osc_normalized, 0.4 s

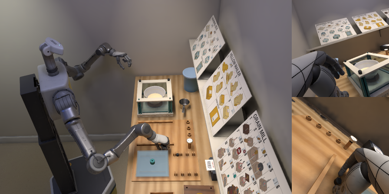R 588 -468 25, 4 -2 -100, 93 -37 5, 14, tips 15 29 134, 16 72 135, 6 47 80, -11 44 71. L 588 264 237, 20 -52 -83, -81 40 -44, 40, tips 14 -23 134, 26 -79 135, 7 -79 135, -11 -43 71. Base. Camera 139 -1575 1432, 24 74 -63, 93 -35 -6

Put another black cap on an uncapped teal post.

[0.000, 0.000, 0.000, 0.000, 0.000, 0.000, 0.85, 0.007, 0.030, 0.001, 0.004, -0.045, 0.001, 0.000, 0.000, 0.000, 0.000, 0.000, 0.000, 0.000, 0.000, 0.000, 0.000, 0.000, 0.000, 0.23, 0.000, 0.000, 0.000, 0.000, 0.000, 0.000, 0.000, 0.000, 0.000, 0.000, 0.000, 0.000, 0.000, 0.000, 0.000]
